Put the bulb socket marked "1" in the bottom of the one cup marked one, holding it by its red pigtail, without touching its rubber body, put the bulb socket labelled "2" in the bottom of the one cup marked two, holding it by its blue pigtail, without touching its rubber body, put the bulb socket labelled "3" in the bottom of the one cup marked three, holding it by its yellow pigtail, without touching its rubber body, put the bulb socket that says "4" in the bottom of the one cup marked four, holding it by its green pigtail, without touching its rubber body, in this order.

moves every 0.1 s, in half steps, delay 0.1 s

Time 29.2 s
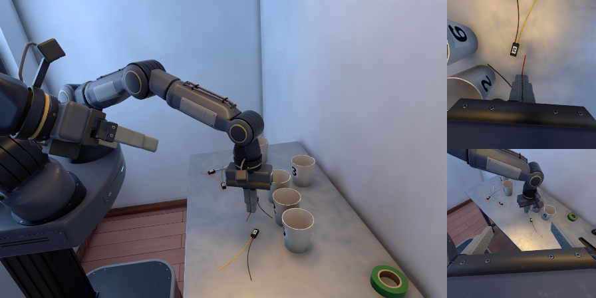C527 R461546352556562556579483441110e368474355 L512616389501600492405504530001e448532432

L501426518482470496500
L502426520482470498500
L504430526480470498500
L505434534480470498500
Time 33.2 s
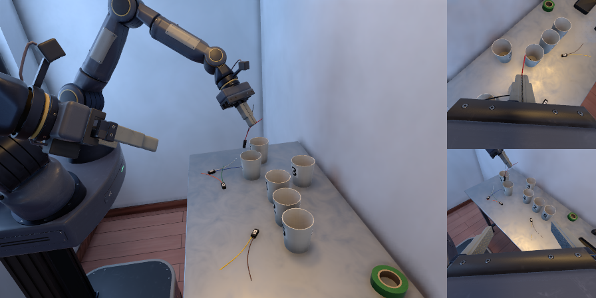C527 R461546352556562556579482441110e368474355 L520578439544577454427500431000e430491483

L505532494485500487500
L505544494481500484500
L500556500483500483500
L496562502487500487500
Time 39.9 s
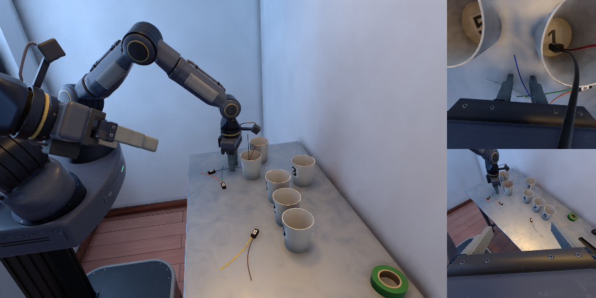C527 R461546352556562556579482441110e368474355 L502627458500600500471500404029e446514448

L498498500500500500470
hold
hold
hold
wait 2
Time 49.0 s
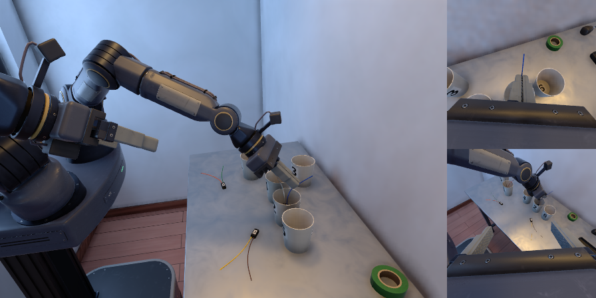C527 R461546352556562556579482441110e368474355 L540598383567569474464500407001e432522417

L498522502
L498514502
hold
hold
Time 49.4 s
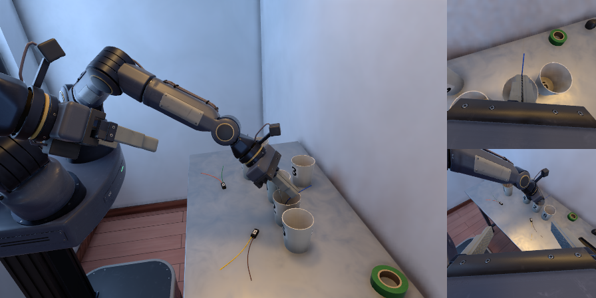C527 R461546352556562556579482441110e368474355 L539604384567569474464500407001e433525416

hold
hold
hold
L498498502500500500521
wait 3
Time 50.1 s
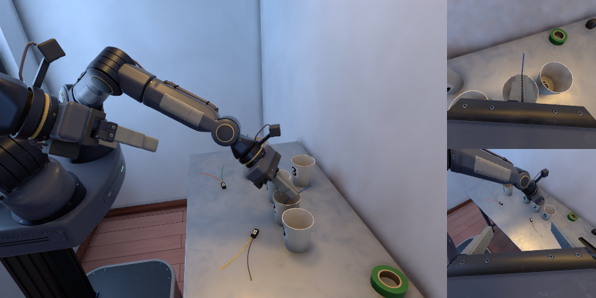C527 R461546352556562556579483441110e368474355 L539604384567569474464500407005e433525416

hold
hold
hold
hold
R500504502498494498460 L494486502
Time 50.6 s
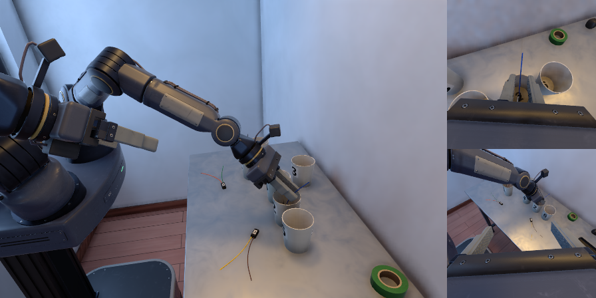C527 R461546352556562556579483441110e368474355 L539604384567569474464500407022e433525416

R506514503494484495460 L490470505
R512526503489472491460 L485448507
R518536504485464489500 L477434514
R522542504481456488460 L468428527500502498500
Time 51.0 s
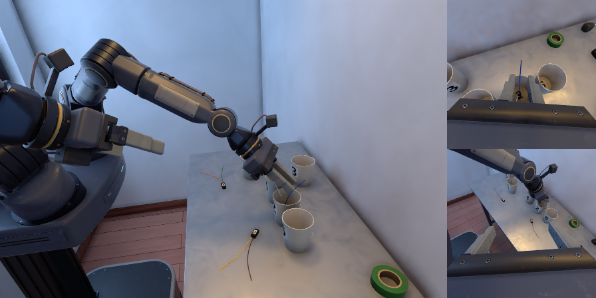C527 R464550352550563560586476455093e373474351 L537596385567569474464500407022e431521417

R525546506479450486460 L462434545
R525550506479448484460 L455450564498504498500
R524550504481448484465 L450464576496504496500
R525550506481448484500 L447472589496504496500
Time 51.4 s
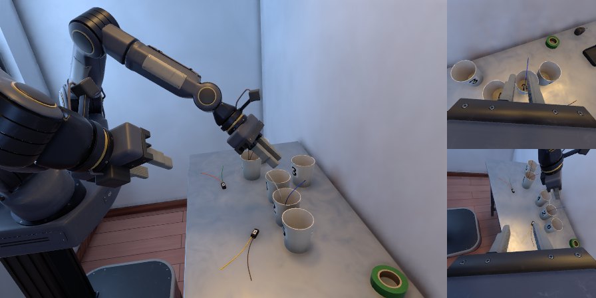C527 R469560353533567566592462493036e389476342 L529584395568568472462500408022e426503426

R525550506479448484500 L445476591498506496500
R524548504479450486500 L445476591498506496500
R526550504479450486500 L443474591498506494500
R524548504479450484500 L445476587498506494500
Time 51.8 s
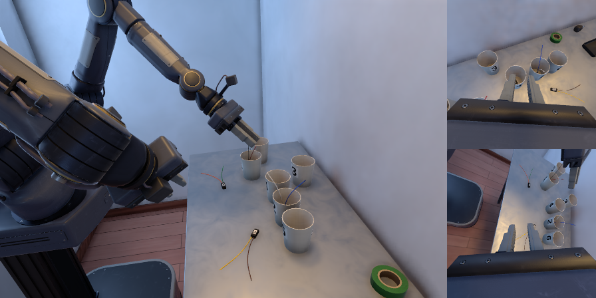C527 R475571354515575565582454533022e404480336 L518579414569565468458499409022e427488457

R524550504479448484500 L443474591498506494500
R526550504479448484500 L443474591496506496500
R526548504479450484500 L447476589496506496500
R524548504479450484500 L447478589496506496500
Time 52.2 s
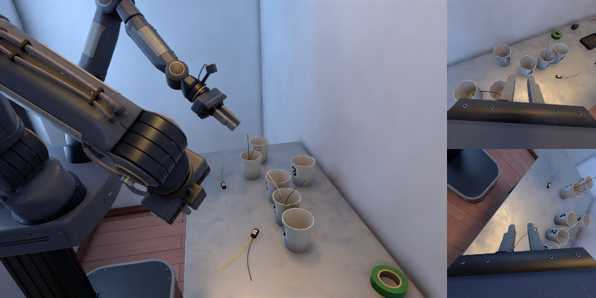C527 R481583354501583556556454568022e417486334 L506573432570561463454499411022e421485487

R522546504479452486500 L449478587498506496500
R522542504481456488500 L452480580498504496500e432504578
R518536504485462487500 L459482568498504496500e437506563
R516534503487466489500 L463484561498504498500e441512559
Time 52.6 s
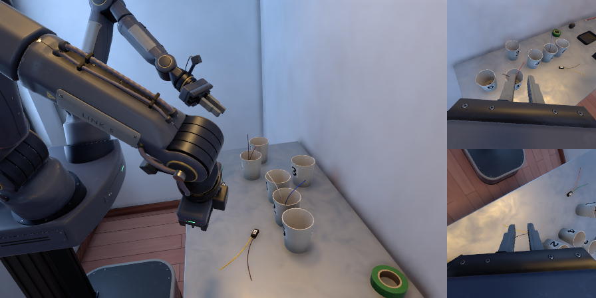C527 R487592355493590542525461589022e428491335 L496569450571558460451500413022e406485507

R516532501487466489500 L465484559498504498500e441518561
R514528501487470491500 L468486553496504496500
R514528503487470491500 L468484553
R514530503487468489500 L466484555498502496500
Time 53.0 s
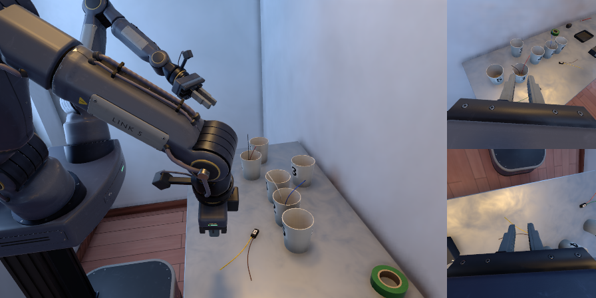C527 R490599355490594531499468595022e434495336 L488566462571556457448499414022e394488520

R516530501487468489500 L465484557498504496500
R516532503485466489500 L463484561496504496500e424544554
R516536503483462487500 L459480568496504496500e414552553
R512540501481456486500 L452476578498504494500e402560548
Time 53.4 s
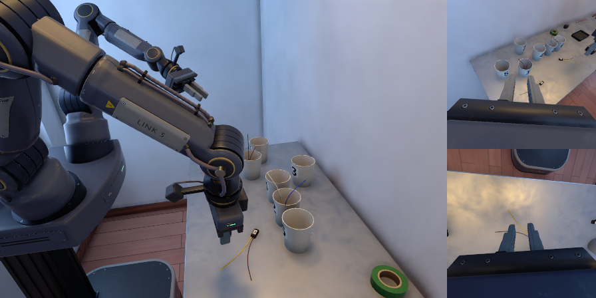C527 R495608356492598517469481593022e440499340 L480562476571553453446499416022e373497533

R508538501481452486500 L447474587498504494500
R504534500483454485500 L443474591496506494500
R502526500485464489500 L447476587496506494500
R500516500489476493500 L454478576498504494500
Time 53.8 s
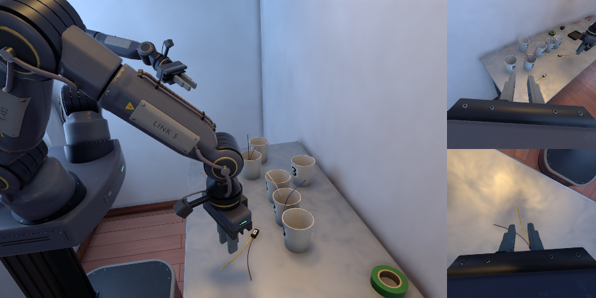C527 R496615356497600504442495581022e443500343 L470557493571549450443500418022e356508538

R498508500494486495500 L465482559498504496500
L473488542498504498500e468536505
L486494521e486522505
hold
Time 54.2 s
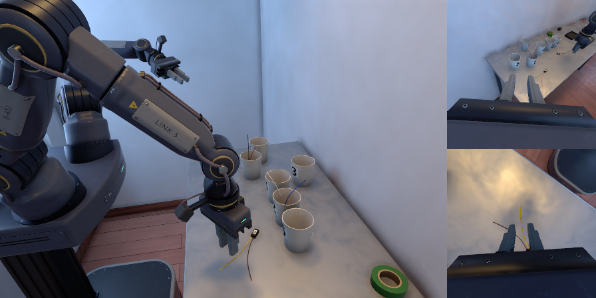C527 R496616356500600500434500576022e444500345 L463554504571547448441500419022e344518539

hold
L498498498
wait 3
R498498496 L498500494
hold
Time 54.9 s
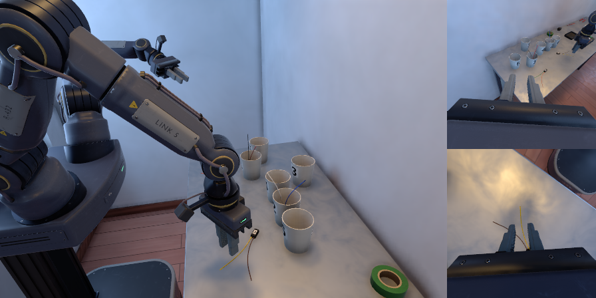C527 R496616356500600500435500576022e444500345 L463554505571547448441500419022e343519540

hold
hold
R498508500
R498518500
R498530500500498500500
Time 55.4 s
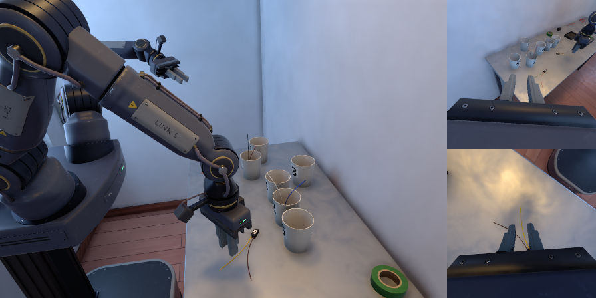C527 R496617356500600500435500576022e444500345 L462554504571547448441500419022e343518539

R498536500
R498532500500498500500
R498526498
R498516498
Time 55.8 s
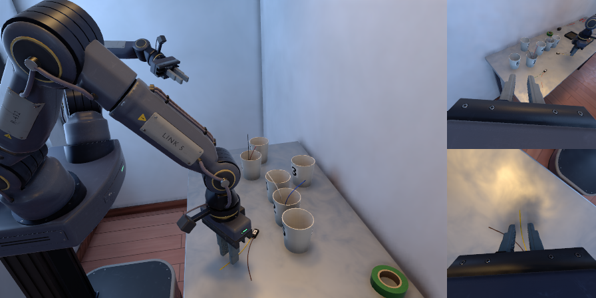C527 R496625356500600500434500575022e449505345 L463554504571547448441500419022e343518539

R498508498
hold
hold
hold
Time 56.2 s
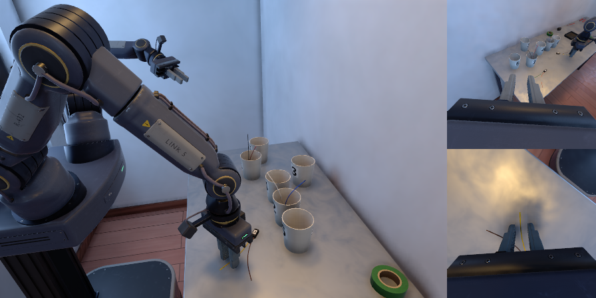C527 R496626356500600500434500575022e449505345 L462554504571547448441500419022e343518539

R498500500500500500478
hold
hold
hold
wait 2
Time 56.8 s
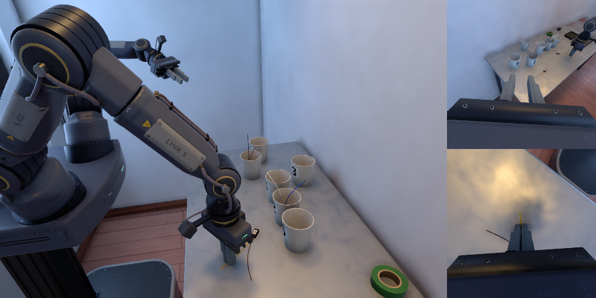C527 R496627356500600500434500575001e449506345 L462554504571547448441500419022e343518539

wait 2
R500492500
R500484500500496500500
R502472504496490498500
R505460508492484497500
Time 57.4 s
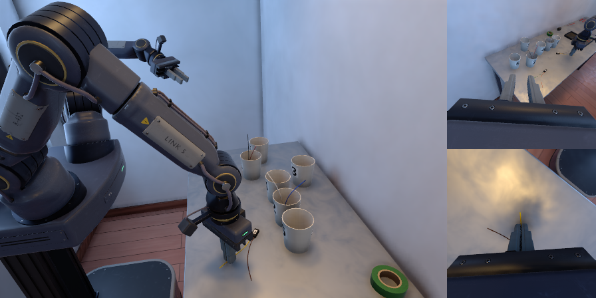C527 R496624356500600499432500573001e449505345 L463554504571547448441500419022e343518539

R509442511490476497500
R509428511486470497500
R511416515482462496500
R514412519480458496500
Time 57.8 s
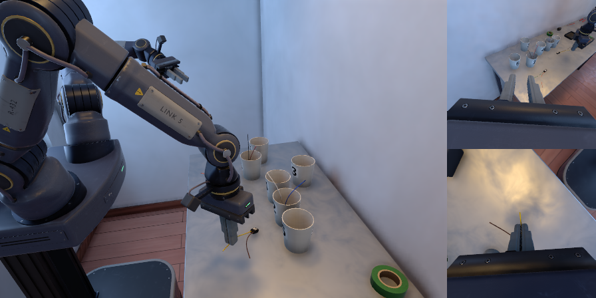C527 R498611359503599490420508559001e444498349 L463554504571547448441500419022e343518539

R516412527480456496500
R519418535480456496500
R526426544480456496500
R531432554478456496500
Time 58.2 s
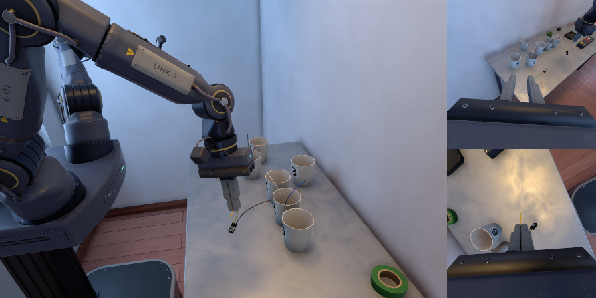C527 R502593365512597478405518527001e437490354 L462554504571547448441500419022e343518540

R533440563478456496500
R538442573479456494500
R540448575479456494500
R544454573480456496500
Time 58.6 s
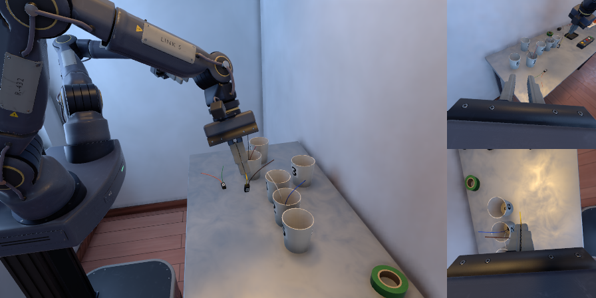C527 R510580380525592469403523492001e436488362 L463554504571547448441500419022e343518539

R550462570480456496500
R558470567479454494500
R563482563479456494500
R571490562479456494500
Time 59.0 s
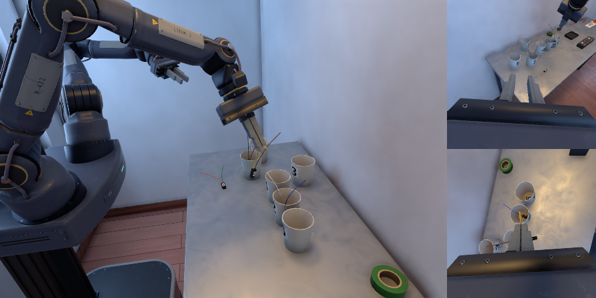C527 R522573395539585465413522457001e440490371 L462554504571547448441500419022e343518539

R577498558479456494500
R579502558479454494500
R562504543484466495500
R528502518494484497500
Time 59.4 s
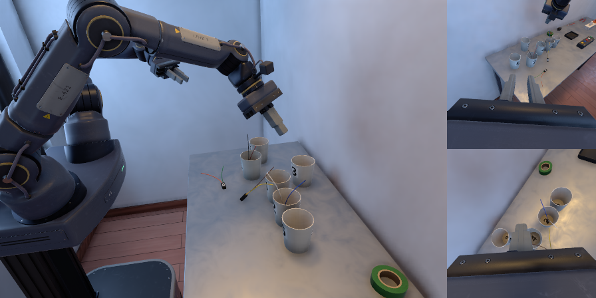C527 R538573408552579467432516428000e448499381 L463554504571547448441500419022e343518539

R506498500500496498500
hold
hold
hold
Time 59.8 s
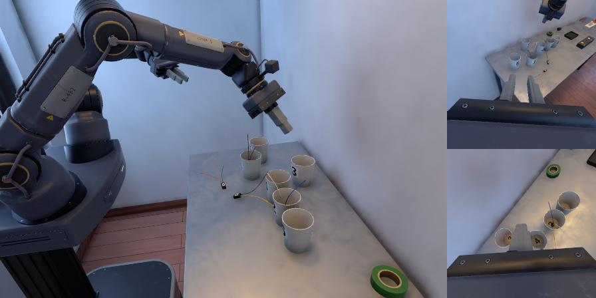C527 R540573409554578468435515426000e450501383 L462554504571547448441500419022e343518539

R498498498
hold
hold
hold
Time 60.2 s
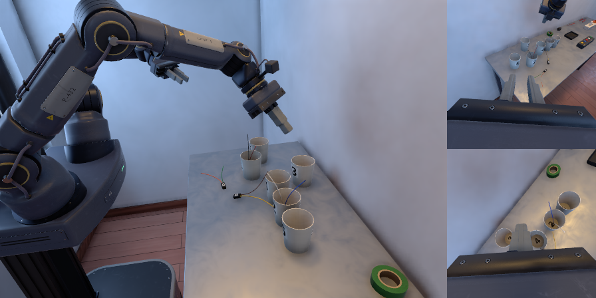C527 R540573409554578468435515426000e450501383 L462554504571547448441500419022e343518539

hold
hold
hold
hold
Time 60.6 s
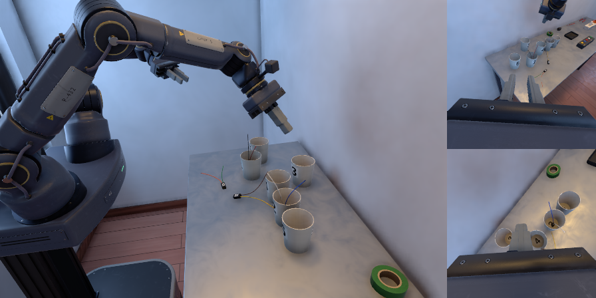C527 R540573409554578468435515426000e450501383 L462554504571547448441500419022e343518539

hold
hold
hold
hold
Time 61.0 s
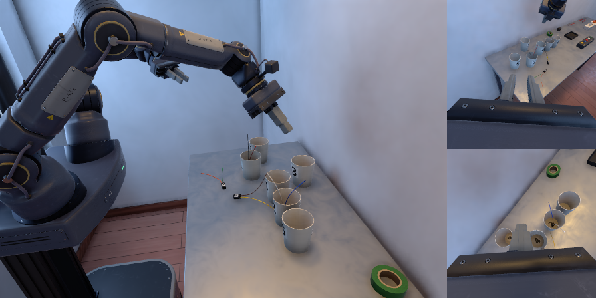C527 R540573409554578468435515426000e450501383 L462554504571547448441500419022e343518539

hold
hold
hold
hold
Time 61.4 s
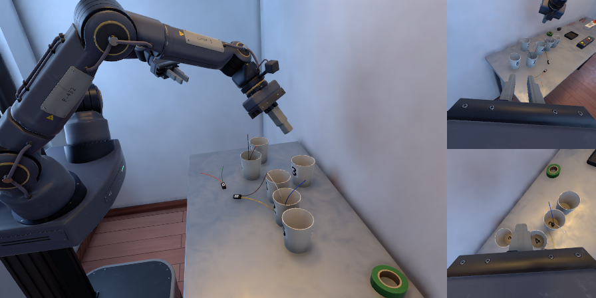C527 R540573409554578468435515426000e450501383 L462554504571547448441500419022e343518539

hold
hold
hold
hold
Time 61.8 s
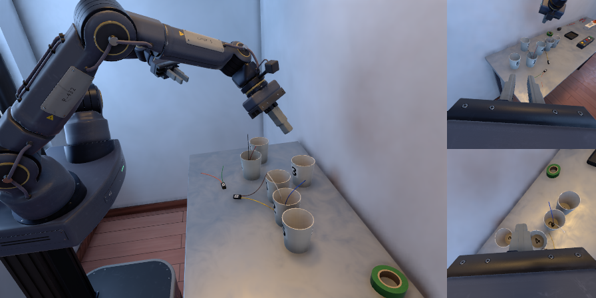C527 R540573409554578468435515426000e450501383 L462554504571547448441500419022e343518539

hold
hold
hold
hold
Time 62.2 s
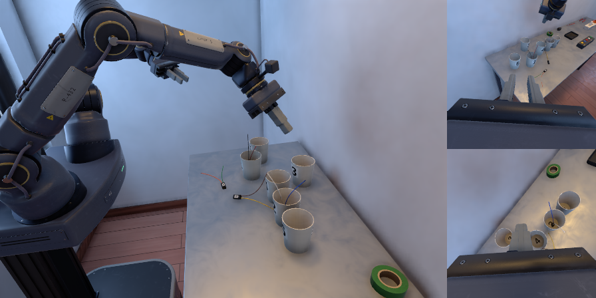C527 R540573409554578468435515426000e450501383 L462554504571547448441500419022e343518539

hold
hold
hold
hold
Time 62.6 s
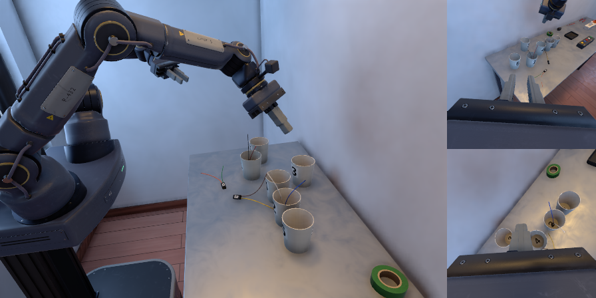C527 R540573409554578468435515426000e450501383 L462554504571547448441500419022e343518539

hold
hold
hold
hold
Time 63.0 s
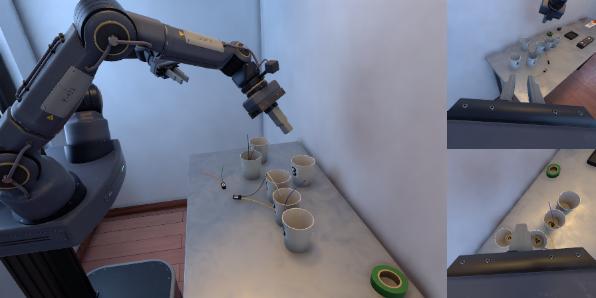C527 R540573409554578468435515426000e450501383 L462554504571547448441500419022e343518539

hold
hold
hold
hold
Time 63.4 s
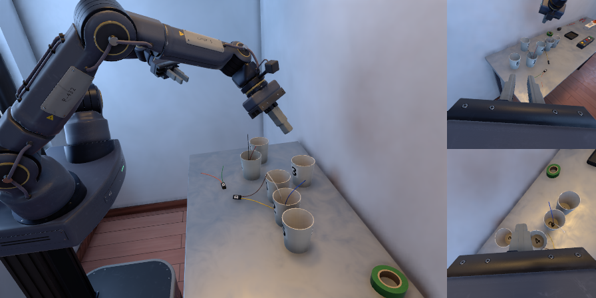C527 R540573409554578468435515426000e450501383 L462554504571547448441500419022e343518539

hold
hold
hold
hold
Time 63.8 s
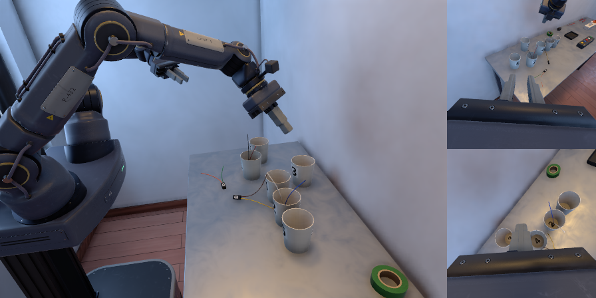C527 R540573409554578468435515426000e450501383 L462554504571547448441500419022e343518539

hold
hold
hold
hold
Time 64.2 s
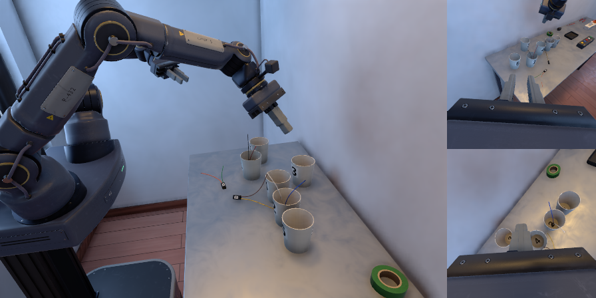C527 R540573409554578468435515426000e450501383 L462554504571547448441500419022e343518539

hold
hold
hold
hold
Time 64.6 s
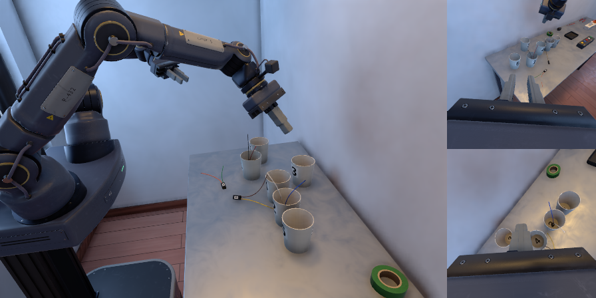C527 R540573409554578468435515426000e450501383 L462554504571547448441500419022e343518539

hold
hold
hold
hold
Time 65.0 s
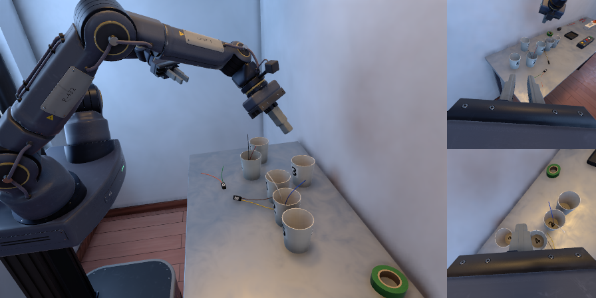C527 R540573409554578468435515426000e450501383 L462554504571547448441500419022e343518539

hold
hold
R488506495500496502514
R473514490500492506500
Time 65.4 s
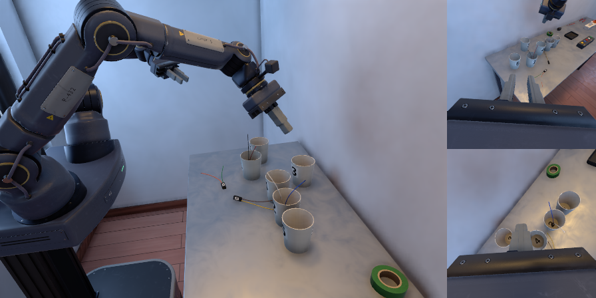C527 R540573409554578468435515425000e449500383 L463554504571547448441500419022e343518539

R452524482501486512500
R434534477503482518500
R420540475504478520500
R415548473504476522500
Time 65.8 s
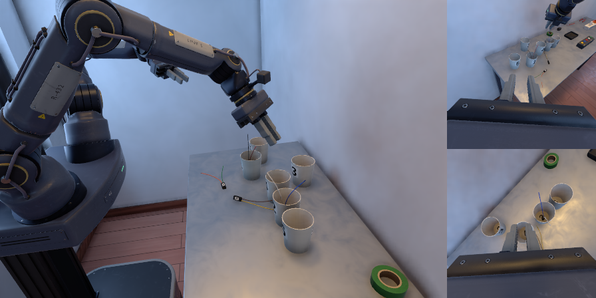C527 R529579406550583475442510419014e446496377 L462554504571547448441500419022e343518539

R424554474504476522500
R440562477504476524500
R464572483502474524500
R485580487504474522500
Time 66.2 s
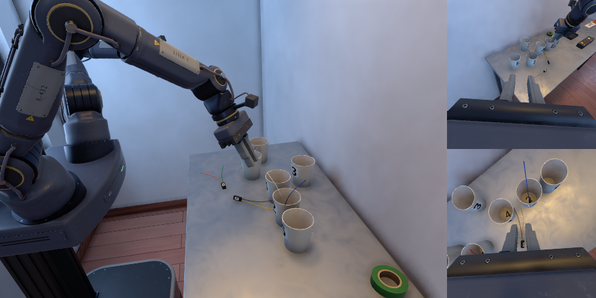C527 R514594401537592486459503409014e445495365 L462554504571547448441500419022e343519540

R503584490504478520500
R515580491503484516500
R523566492501490510500
R523552490500494506500
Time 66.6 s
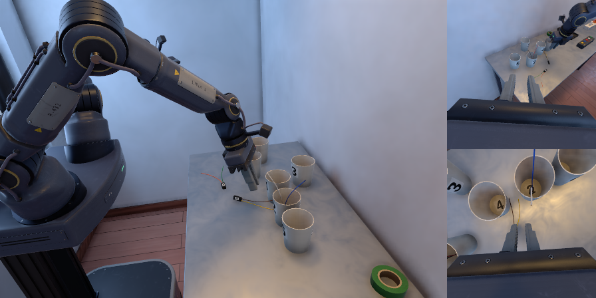C527 R516609399528596492471500404014e452503363 L463554504571547448441500419022e343518540

R517532493
R510520495
R504508498
hold
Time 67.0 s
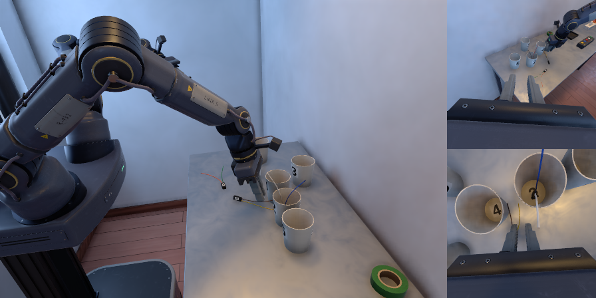C527 R520616398526596492472500404014e457510363 L462554504571547448441500419022e343518539

R500498498
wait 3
R500508498
R504518498
R508528497
